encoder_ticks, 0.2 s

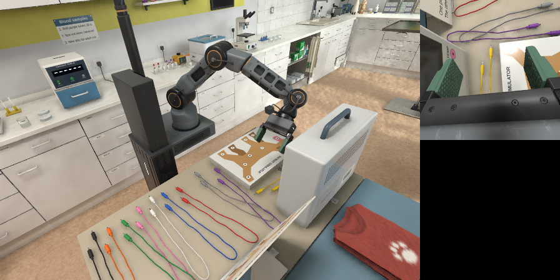R joints 71 42 79 -46 81 -57, 98 -519 202, -75 -3 -66, -4 100 0, 94. Torso joints 575. Base. Camera -455 -889 699, 49 65 -58, 76 -65 -8
2854,2524,2946,1521,2972,1404,94,575,0,0,2048

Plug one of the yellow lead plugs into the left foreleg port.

2854,2529,2943,1511,2970,1413,94,575,0,0,2048
